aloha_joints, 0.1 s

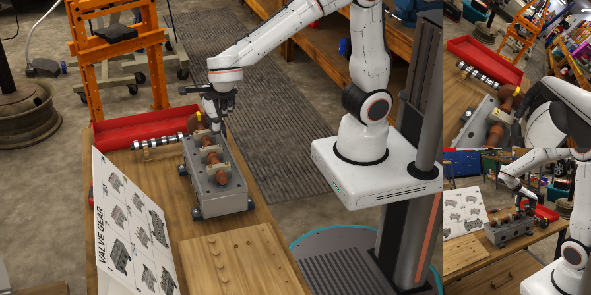R joints -5 3 115 -63 86 89, 510 -95 154, 1 0 -100, -6 -100 -1, 2, tips 25 50 154, 26 84 156, 9 61 106, -14 57 94, -31 55 85. Torso joints 472. Base. Camera 758 1172 958, -17 -81 -56, -97 24 -5
[-0.087, 0.045, 2.016, -1.105, 1.494, 1.553, 0.01, 0.025, 0.050, 0.154, 0.026, 0.084, 0.156, 0.009, 0.061, 0.106, -0.014, 0.057, 0.094, -0.031, 0.055, 0.085, 0.472, 0.000, 0.000, 0.000]

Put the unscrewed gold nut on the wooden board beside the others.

[-0.068, 0.209, 1.822, -1.106, 1.815, 1.703, 0.01, 0.025, 0.050, 0.154, 0.026, 0.083, 0.156, 0.009, 0.062, 0.105, -0.014, 0.058, 0.093, -0.030, 0.055, 0.084, 0.472, 0.000, 0.000, 0.000]
